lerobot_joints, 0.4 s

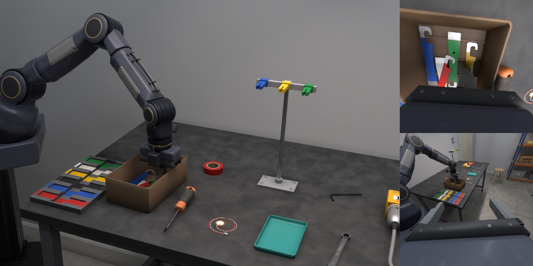R joints -6 9 -7 110 59 65 64, 424 -59 332, 16 93 -32, 99 -15 5, 110. L joints 59 39 17 75 -30 55 111, 392 599 22, 0 1 -100, 61 79 1, 0. Torso joints 485. Camera 1640 459 715, -90 18 -39, 19 98 2
{"right_j1.pos": -5.9, "right_j2.pos": 9.3, "right_j3.pos": -7.4, "right_j4.pos": 109.9, "right_j5.pos": 59.5, "right_j6.pos": 65.3, "right_j7.pos": 64.3, "right_grip.pos": 100, "left_j1.pos": 58.6, "left_j2.pos": 38.8, "left_j3.pos": 17.3, "left_j4.pos": 75.2, "left_j5.pos": -30.1, "left_j6.pos": 55.4, "left_j7.pos": 110.9, "left_grip.pos": 0, "t1.pos": 484.6}

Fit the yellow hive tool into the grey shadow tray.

{"right_j1.pos": -5.9, "right_j2.pos": 9.3, "right_j3.pos": -7.4, "right_j4.pos": 109.9, "right_j5.pos": 59.4, "right_j6.pos": 65.3, "right_j7.pos": 64.3, "right_grip.pos": 100, "left_j1.pos": 58.5, "left_j2.pos": 38.5, "left_j3.pos": 17.3, "left_j4.pos": 74.7, "left_j5.pos": -29.6, "left_j6.pos": 56.7, "left_j7.pos": 110.5, "left_grip.pos": 23, "t1.pos": 484.5}
